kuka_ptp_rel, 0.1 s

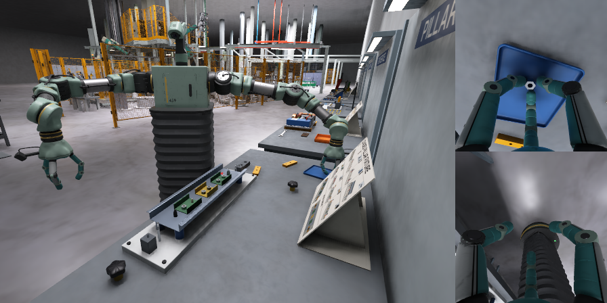R joints 87 50 -101 84 -117 92 -10, 542 -351 135, 0 0 -100, -96 -28 0, 69, tips 0 -42 147, 37 21 147, -37 21 146. L joints 43 83 -88 45 -76 65 -62, 236 771 19, 0 0 -100, 100 7 0, 22, tips 0 19 147, 16 -9 146, -16 -10 146. Torso joints 448. Base. Camera 1256 218 492, -94 2 -33, 2 100 1

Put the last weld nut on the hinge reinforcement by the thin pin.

R: GRIP(68.8)
L: GRIP(13.4)
L: SET_thumb({thumb_x 0.0, thumb_y -2.5, thumb_z 0.0})
L: SET_index({index_x -2.0, index_y 1.5, index_z 0.0})
L: SET_middle({middle_x 2.0, middle_y 1.1, middle_z 0.0})
